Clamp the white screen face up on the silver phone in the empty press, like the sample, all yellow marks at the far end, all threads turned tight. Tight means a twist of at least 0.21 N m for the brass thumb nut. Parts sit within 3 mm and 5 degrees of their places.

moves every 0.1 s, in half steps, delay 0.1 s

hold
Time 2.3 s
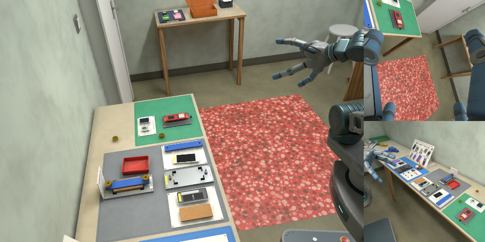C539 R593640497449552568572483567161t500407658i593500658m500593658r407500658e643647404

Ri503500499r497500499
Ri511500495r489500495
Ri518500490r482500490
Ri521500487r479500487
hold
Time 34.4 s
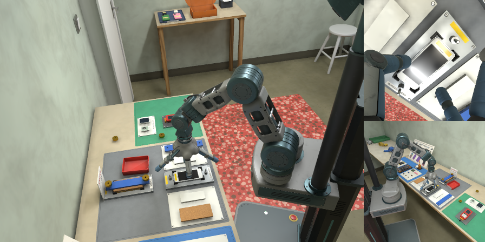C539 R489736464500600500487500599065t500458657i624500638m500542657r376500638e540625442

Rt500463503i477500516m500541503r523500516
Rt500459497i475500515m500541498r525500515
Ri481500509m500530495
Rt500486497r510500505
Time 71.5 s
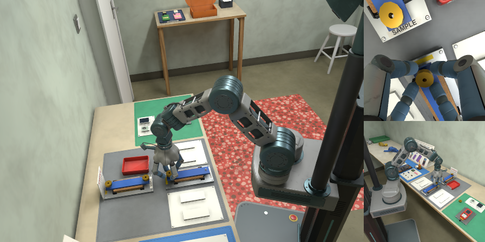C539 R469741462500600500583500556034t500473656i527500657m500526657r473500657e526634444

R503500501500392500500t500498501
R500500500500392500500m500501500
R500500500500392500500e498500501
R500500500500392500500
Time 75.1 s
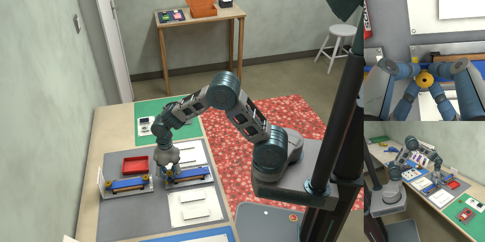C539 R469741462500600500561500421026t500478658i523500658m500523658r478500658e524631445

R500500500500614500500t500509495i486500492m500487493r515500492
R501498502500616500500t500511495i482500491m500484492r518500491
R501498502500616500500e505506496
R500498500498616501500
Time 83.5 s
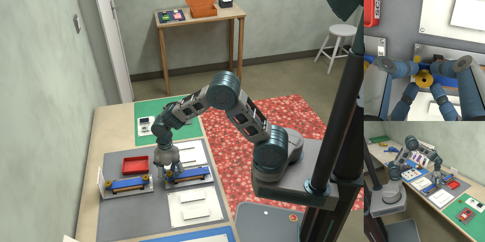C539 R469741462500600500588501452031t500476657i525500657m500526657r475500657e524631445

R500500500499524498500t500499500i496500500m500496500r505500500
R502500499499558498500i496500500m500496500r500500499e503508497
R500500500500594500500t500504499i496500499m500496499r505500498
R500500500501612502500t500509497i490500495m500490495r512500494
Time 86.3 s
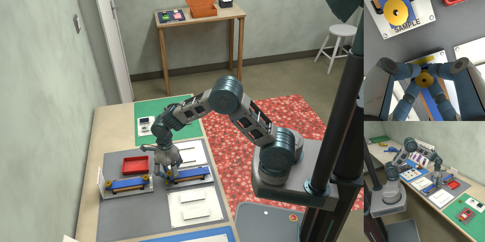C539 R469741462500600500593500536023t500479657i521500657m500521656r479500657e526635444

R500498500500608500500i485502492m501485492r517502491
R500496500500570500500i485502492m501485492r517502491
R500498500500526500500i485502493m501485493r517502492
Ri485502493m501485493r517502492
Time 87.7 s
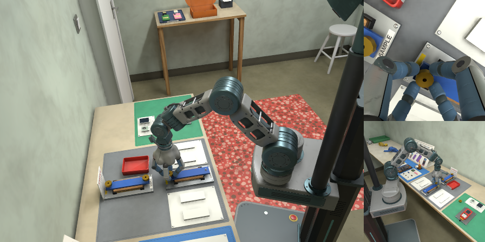C539 R469741462500600500600500503031t500475657i525500657m500525657r475500657e526635444

R501500502500394500500r498500500
R500500500500392500500e502504499
R500500500500392500500m500501500
R500500500500392500500t500499501
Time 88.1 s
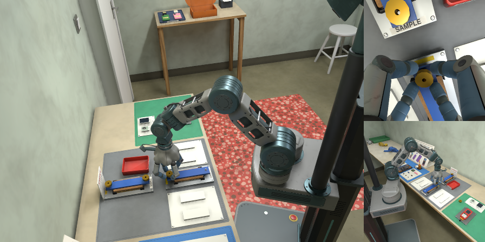C539 R469742462500600500570500571034t500473657i527500657m500526657r474500657e526635444

R498500501500392500500i501500501
R500502500500392500500r499500500
R502500499500392500500
R500498500500392500500e502500499
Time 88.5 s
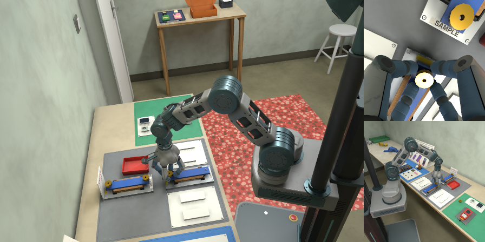C539 R469742462500600500509500600036t500472658i527500658m500527657r473500657e525634444

R500500500500392500500
R500500500500392500500
R500500500500392500500
R501500502500392500500
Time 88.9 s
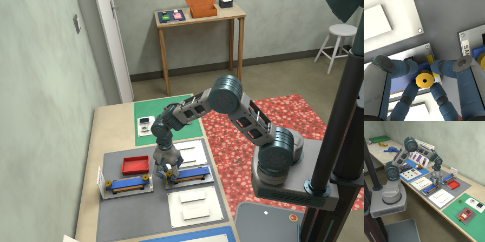C539 R469741462500600500436500577036t500472658i528500658m500527657r472500657e525634444

R500500500500392500500e502500499
R500500500500392500500
R500500500500392500500
R500500500500392500500
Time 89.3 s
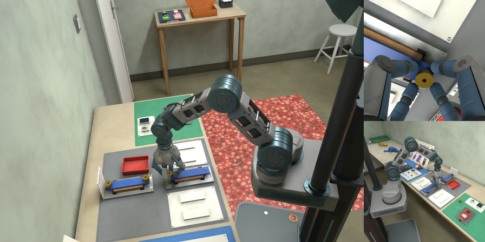C539 R470741462500600500400500509036t500472658i528500658m500527657r472500657e525634444

R500500500500392500500e502498499
R500498500500392500500
R500500500503392501500
R501500502502392499500
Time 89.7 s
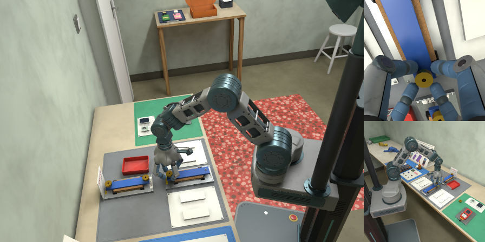C539 R469741462500600499423499436036t500472658i528500658m500527657r472500657e525633445

R500500500500392500500e500498500
R500500500500392500500
R500500500500392500500
R500500500500392500500
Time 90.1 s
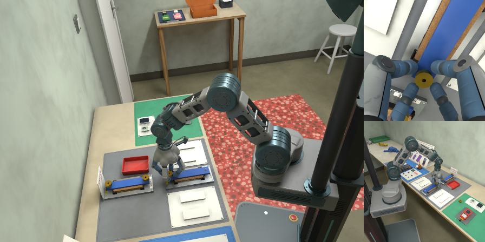C539 R470741462500600500491500400036t500472658i528500658m500527657r472500657e524632445

R501500502500392500500e502500499
R500498500501392502500
R500500500501392502500
R500500500500416500500
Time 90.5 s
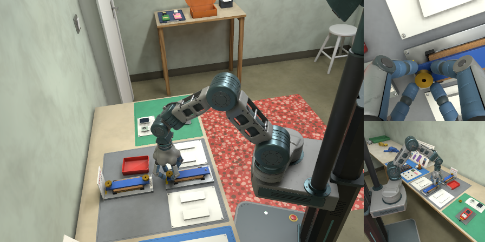C539 R469741462499600500572500430036t500472658i528500658m500527657r472500657e524632445

R500500500500458500500
hold
hold
hold
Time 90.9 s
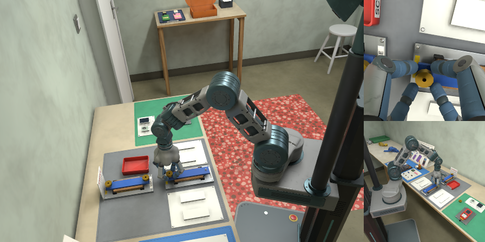C539 R469741462499600500588500453036t500472658i528500658m500527657r472500657e524631445

R501500502500502500500t500506500i494500500m500496501r504500501
R501500502500506500500
R500500500500512500500t500506499i494500499m500496500r504500500
R500500500500524500500t500501500i496500500m500495500r506500500
R500500500499558498500t500505498i493500497m500494497r506500497
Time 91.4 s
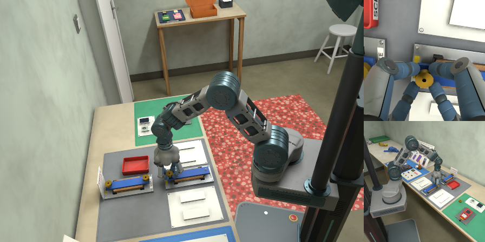C539 R469741462499600500586500449028t500477658i523500658m500524658r476500658e524631445

R500500500499594498500t500509496i487500494m500488495r511500495e503508497
R500500500500612500500t500513494i482500491m500484492r516500492
R500498500501614502500i482500491m500484492r516500492
R500498500500614500500i483500491
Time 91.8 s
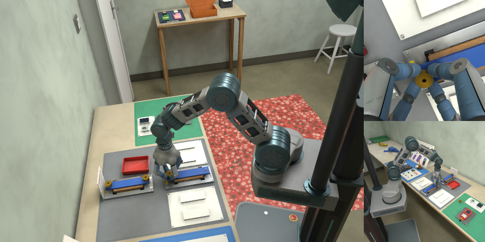C539 R469742462500600500534500406023t500479657i520500657m500521657r479500657e524632445

R500498500500616500500
R500498500500616500500
R500498500500616500500e503508497
R500498500498614501500
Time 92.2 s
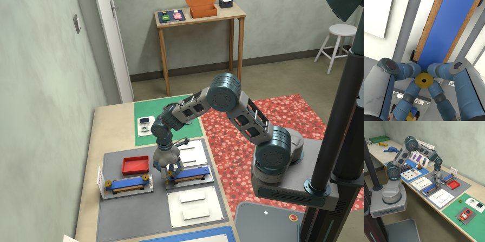C539 R469742462500600500454500411023t500479657i520500657m500521657r479500657e525633444

R500498500500614500500
R500498500500616500500
R500498500500616500500
R500498500498614501500
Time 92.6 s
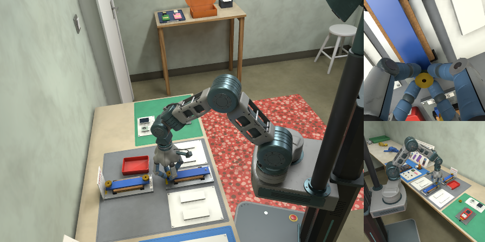C539 R469742462500600500406500465023t500479657i520500657m500521657r479500657e525633444

R500498500498614501500e504508498
R501498502500616500500
R500498500500616500500
R501498502500614500500
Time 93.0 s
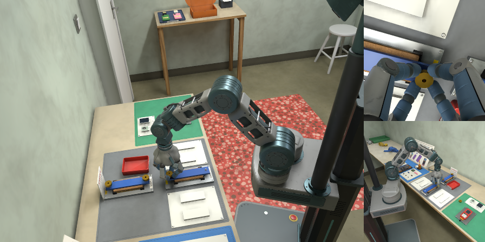C539 R469742462500600500411500546023t500479657i520500657m500521657r479500657e525634444

R501498502500614500500
R500498500500616500500
R502498499498616501500e506504499
R502498499498614501500
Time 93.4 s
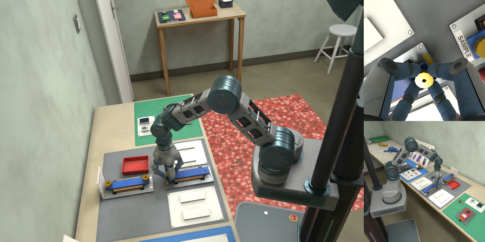C539 R469742462500600500485500599023t500479657i520500657m500521657r479500657e525634444

R502496499500614500500
R500498500500616500500
R502498499500616500500
R502498499500614500500e505502498
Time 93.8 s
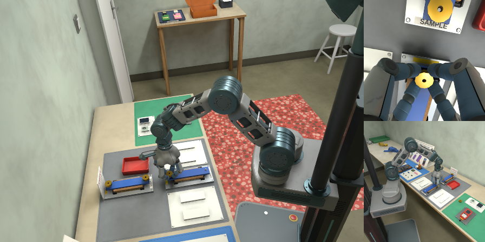C539 R469742462500600500563500578023t500479657i520500657m500521657r479500657e525635444

R502498499500614500500
R502496499500616500500
R500496500500608500500
R500496500500568500500
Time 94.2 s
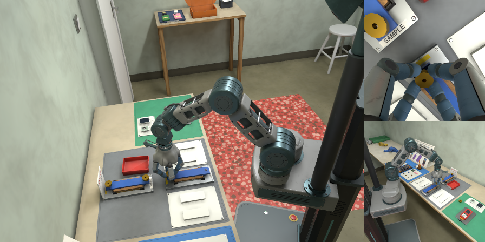C539 R469742462500600500599500516023t500479657i520500657m500521657r479500657e526635444

R500496500500526500500
Rt500509496i486499493m501487494r513499494
Rt500507497i489499495m501490495r510499496
Ri488499494r510499495
Ri488499494r510499495
Ri488499494r510499495
R502494499
hold
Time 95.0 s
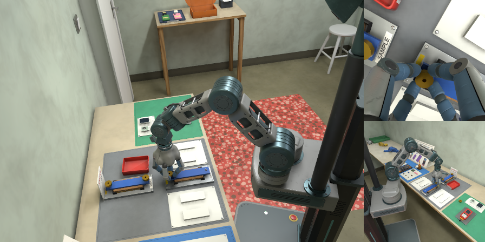C539 R469742462500600500599500486023t500479657i521500657m500521657r479500657e526635444

Rt500508496i487499494m501488494r511499495
Rt500509495i485499492m501486493r513499493
Rt500511495i484499492m501485493r515499493
Rt500511495i483499491m501484492r515499492
Rt500506497i491499496m500492496r508499496
Rt500499500i501500500m500501500r499500500
R500494500500496500500t500498500i502500500m500502500r498500500
R500496500500492500500t500496500i504500500m500504500r496500500
R500500500500468500500r496500500
R500502500500432500500r498500500e504502498
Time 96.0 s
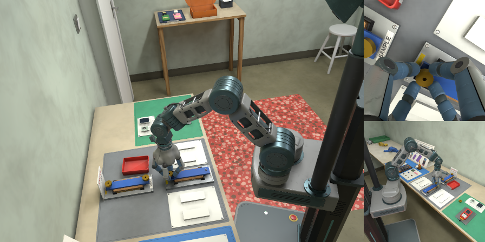C539 R469741462500600500600500491030t500476657i524500657m500524657r476500657e526635444

R501500502500404500500t500498500i502500500m500502500r499500500
R503500501500394500500i502500500r499500500
R500500500500392500500
R500500500500392500500m500501500e502500499
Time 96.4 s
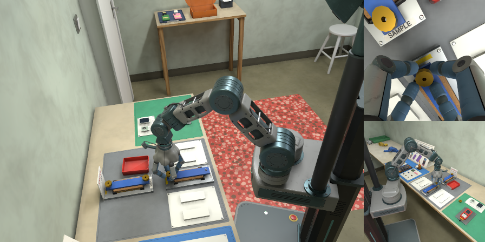C539 R470741462500600500588500548034t500473657i526500657m500526657r474500657e526635444

R500500500500392500500
R500500500500392500500
R500500500500392500500r499500500
R500498500500392500500e502498499
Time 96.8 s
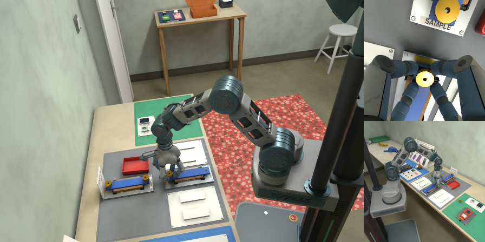C539 R469741462500600500519500598035t500473657i527500657m500527657r473500657e526634444

R500498500500392500500
R500500500500392500500
R498502501500392500500
R500500500500392500500e502500499
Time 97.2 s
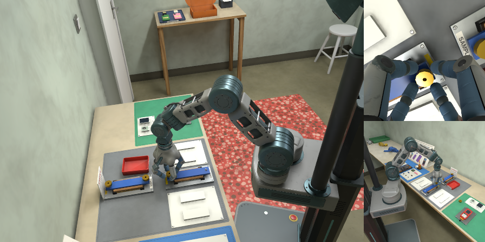C539 R469741462500600500444500583035t500473657i527500657m500527657r472500657e525634444

R503500501500392500500
R502500499500392500500
R498500501500392500500
R498500501500392500500
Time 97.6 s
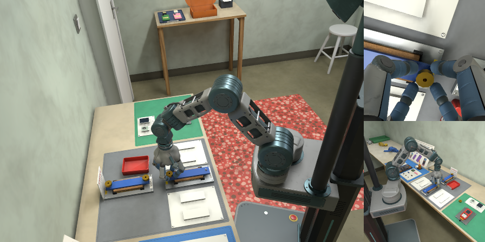C539 R469741462500600500402500519035t500473657i527500657m500527657r472500657e525633444

R500500500502392499500e500504496
R502500499502392499500
R502498499500392500500
R501500502500392500500
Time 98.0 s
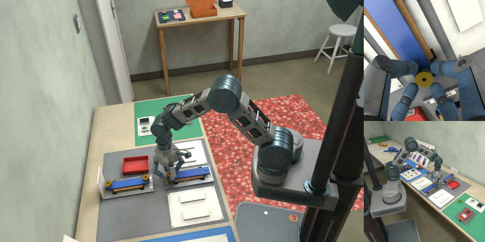C539 R469741462500600500412500452035t500473657i527500657m500527657r472500657e525634444

R498500501500392500500
R500500500500392500500
R500500500500392500500e502500499
R501500502501392502500
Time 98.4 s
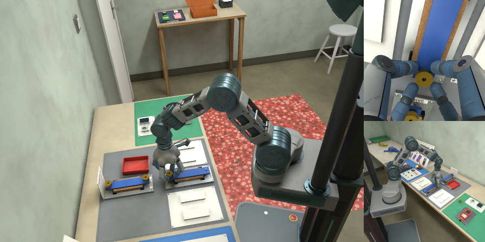C539 R469741462500600500481500402035t500473657i527500657m500527657r472500657e524633445

R500498500501392502500
R500498500500392500500
R500500500500392500500
R500500500500392500500e500500500
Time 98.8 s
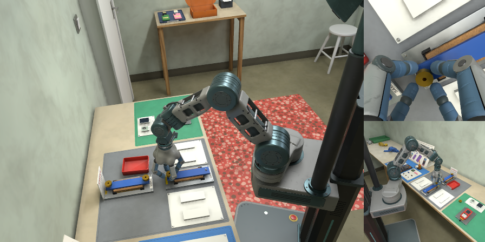C539 R469741462500600500556500417035t500473657i527500657m500527657r472500657e524632445

R500500500500416500500
R502500499500458500500
R500500500500488500500
hold
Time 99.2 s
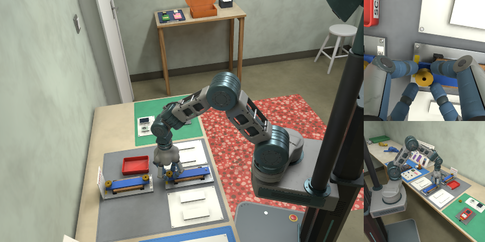C539 R469741462500600500588500453035t500473657i527500657m500527657r472500657e524632445

hold
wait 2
R501502502
R501504502
hold
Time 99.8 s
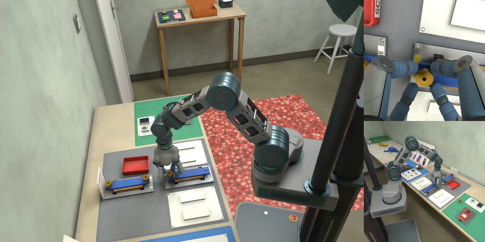C539 R469741462500600500588500453035t500473657i527500657m500527657r472500657e524632445

hold
hold
Rt500504500i495500500m500496500r504500500
R500500500500502500500
Rt500504500i495500500m500496500r504500500
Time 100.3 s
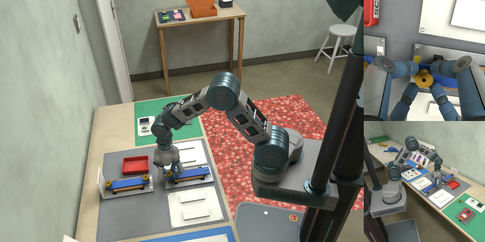C539 R470742462500600500588500453030t500476657i525500658m500525657r475500657e524632445

R500500500500504500500t500504500i500500499m500496500r504500500
R500500500500512500500t500499500i500500499m500496500r499500500
R500500500500524500500t500506497i487500495m500490496r510500496
R500500500500556500500t500512493i479500490m500482490r519500490
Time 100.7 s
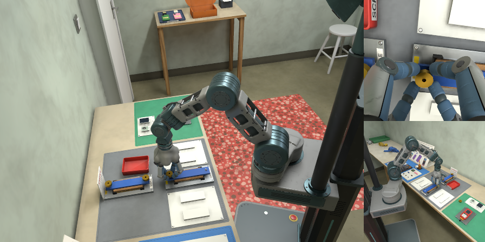C539 R470742462500600500583500445026t500477657i522500657m500522657r477500657e524632445

R500500500500588500500t500512495i482500492m500484492r517500492
R500500500500604500500t500513494i481500490m500482490r519500490
R500498500500608500500t500514494i478500489m500479489r521500489
R500498500500608500500t500516492i476500487m500477487r524500487e505506496
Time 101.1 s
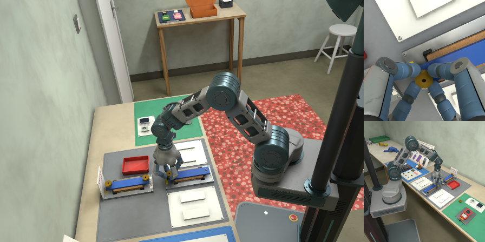C539 R470742462500600500529500404024t500479656i520500656m500521656r478500656e524632445

R498498501500608500500t500518491i473500485m500474485r526500485
R500498500500608500500t500517491m500474484
R498498501500608500500
R498498501500608500500
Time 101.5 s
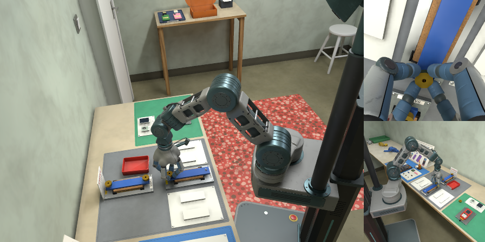C539 R470742462500600500453500412023t500479656i520500656m500520656r478500656e524633445

R499498503500608500500e504504498
R501498502500608500500
R501498502500608500500
R501498502500608500500
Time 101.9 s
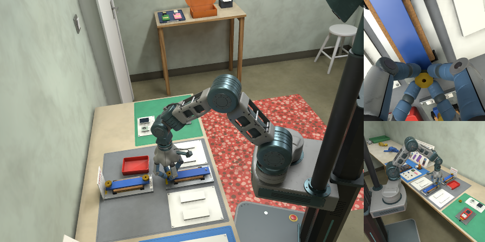C539 R469742462500600500408500461023t500479656i520500656m500520656r479500656e525633444

R501498502500608500500
R501498502500608500500e505504498
R501498502500608500500
R501498502500608500500
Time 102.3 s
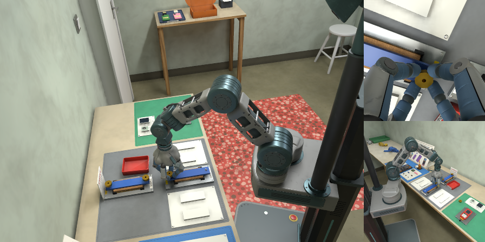C539 R469742462500600500412500547023t500479656i520500656m500520656r479500656e525634444

R501498502500608500500
R503498501500608500500
R503498501500608500500
R503498501500610500500e505508496
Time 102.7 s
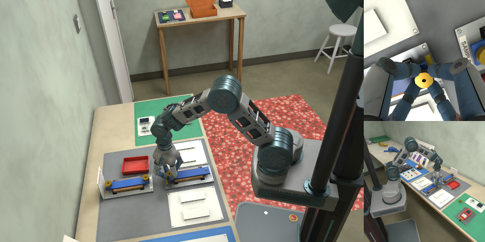C539 R469742462500600500470500595023t500479656i520500657m500521656r478500656e525634444

R503498501500610500500i473499483m499474484r526499485
R503498501500610500500
R503498501500610500500
R502498499500610500500
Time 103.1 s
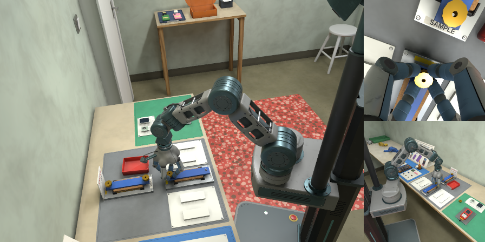C539 R469742462500600500546500589023t500478656i519500656m500520656r478500657e525635444

R501498497500610500500i475499485m499476486r527499485
R502498499500610500500
R502498499500602500500i474499485m499475486r526499485e507504497
R502498499500568500500i474499484m499475485r526499485
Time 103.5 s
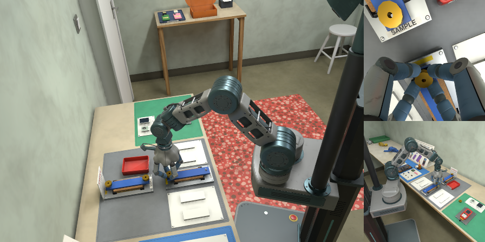C539 R469742462500600500594500534023t500479656i520500656m500520656r479500656e526635444

hold
R500500500500510500500i473499484m499474485r526499485
Ri473499484m499474485r526499485
Ri473499483m499474484r526499485
R500498500500524500500t500516492i473499483m499474484r526499485
